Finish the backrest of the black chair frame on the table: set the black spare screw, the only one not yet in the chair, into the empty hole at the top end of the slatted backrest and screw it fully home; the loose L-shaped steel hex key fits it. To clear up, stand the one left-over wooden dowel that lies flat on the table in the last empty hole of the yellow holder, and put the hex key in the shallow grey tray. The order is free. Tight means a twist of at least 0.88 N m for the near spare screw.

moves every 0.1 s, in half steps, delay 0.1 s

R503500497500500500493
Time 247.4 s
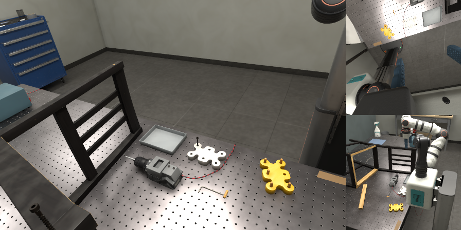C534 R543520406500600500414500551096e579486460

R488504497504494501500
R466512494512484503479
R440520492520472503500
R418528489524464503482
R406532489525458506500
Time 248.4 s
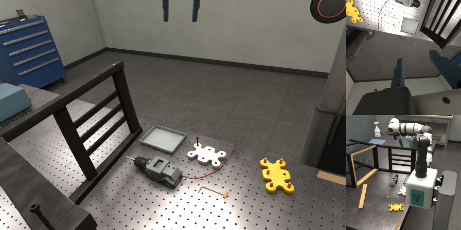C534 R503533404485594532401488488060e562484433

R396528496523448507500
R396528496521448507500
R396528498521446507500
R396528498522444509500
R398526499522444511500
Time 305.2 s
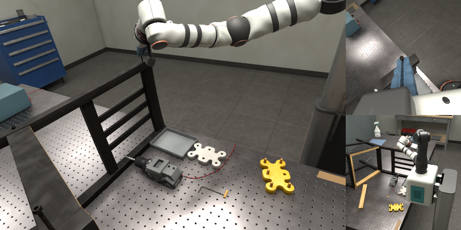C534 R464565448467568565587494550003e544548428

R504498499
hold
hold
R504500501496496499500
R503500503494492499500
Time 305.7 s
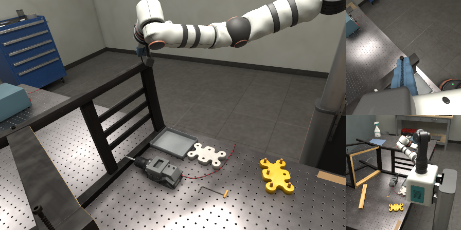C534 R464565448468568566587494549003e544548427

R501500502495494497500
hold
R502500499498500500500
hold
R504500501
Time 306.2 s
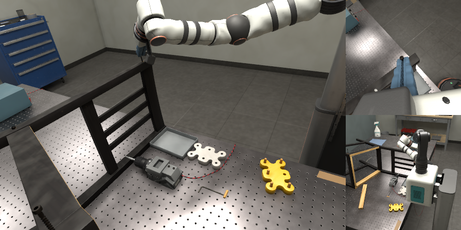C534 R464565448467571562585494552003e544547431

hold
hold
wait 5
R504502501
R504504501
R504506501
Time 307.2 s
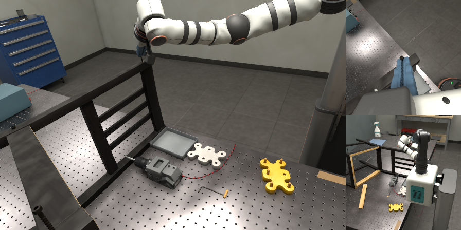C534 R464565448466571562585495552003e545547431

R502508500500504498500
R501510502500514498500
R502510500501520496500
hold
R502502499500504500500
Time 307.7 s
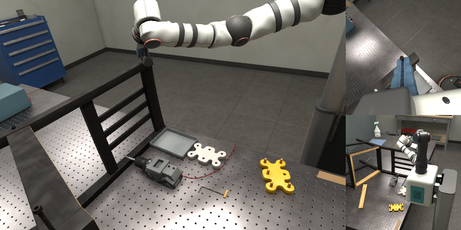C534 R464566448474570566590493543003e543545421

hold
R502502500
hold
R502500500
R502496500
hold
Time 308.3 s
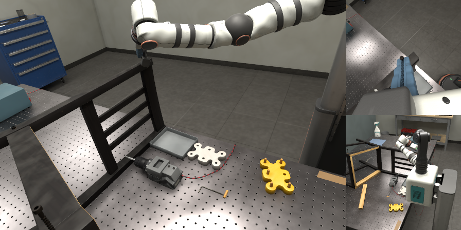C534 R464566448474571566590493543003e543545420

hold
R502498500
R502498500500498500517
hold
hold
hold
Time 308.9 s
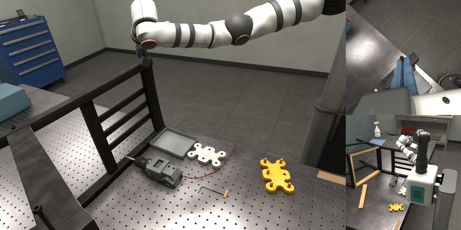C534 R464566448474571566590493543003e543545420

hold
R504500499
hold
hold
hold
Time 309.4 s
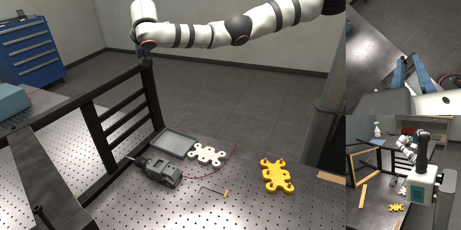C534 R464566448474571566590493543023e543545420

R504498501
hold
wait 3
R506498499
hold
R506498499
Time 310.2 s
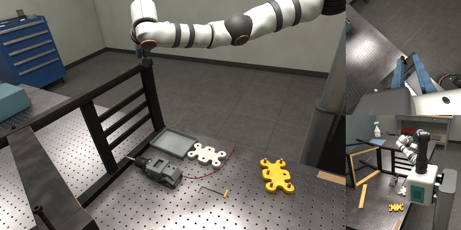C534 R464566448474571566590493543023e543545420

hold
hold
R505490487
R506482473
R512474464505494497500
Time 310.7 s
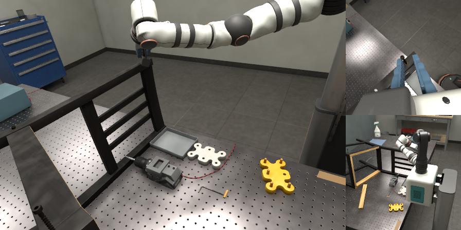C534 R464565446474571566590493543023e543544418

R515470462510484490503
R509478469519468480500
R503492476529454472506
R501500480534448467500
R499502477535446465503
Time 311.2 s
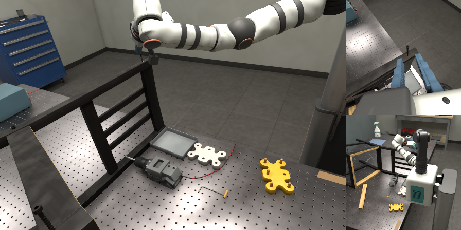C534 R465560438468565569575473560029e544547416

R500502475532446466500
R502504476534448467500
R504504474537448465500
R506506473537450465505
R508510473539452466500
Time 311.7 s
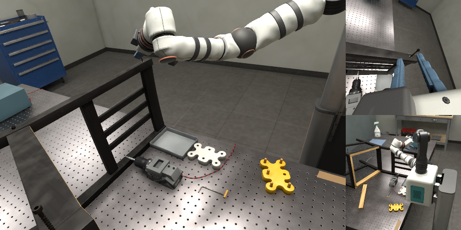C534 R465561431453555569524433570032e547555420

R510512474539452466503
R513512472541452466500
R515512473541452466500
R515514473541454466500
R515514471541454466503
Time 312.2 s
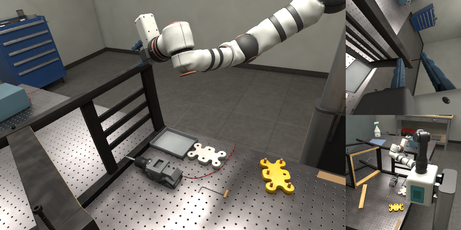C534 R467565423438547563466412533040e552563427

R517516471543454467500
R519516472543454467500
R523518472542456469500
R522518474540460470500
R519514482530470478500
